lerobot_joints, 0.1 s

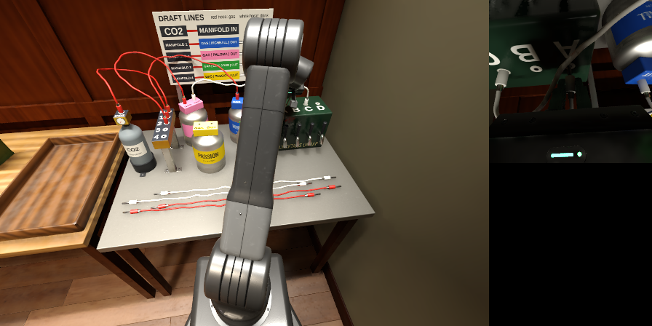R joints 16 46 58 19 42 -32, 767 -208 239, 61 6 -79, -10 100 0, 15. Torso joints 403. Base. Head -2 45. Camera -87 -4 697, 71 -3 -71, -4 -100 0
{"j1.pos": 15.5, "j2.pos": 45.7, "j3.pos": 57.7, "j4.pos": 19.5, "j5.pos": 42.0, "j6.pos": -31.6, "grip.pos": 13, "t1.pos": 403.1, "forward.pos": 0.0, "left.pos": 0.0, "turn_left.pos": 0.0, "pan.pos": -2.5, "tilt.pos": 45.0}

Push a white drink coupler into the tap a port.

{"j1.pos": 15.5, "j2.pos": 46.0, "j3.pos": 58.1, "j4.pos": 19.6, "j5.pos": 41.3, "j6.pos": -31.8, "grip.pos": 0, "t1.pos": 403.1, "forward.pos": 0.0, "left.pos": 0.0, "turn_left.pos": 0.0, "pan.pos": -2.4, "tilt.pos": 45.0}
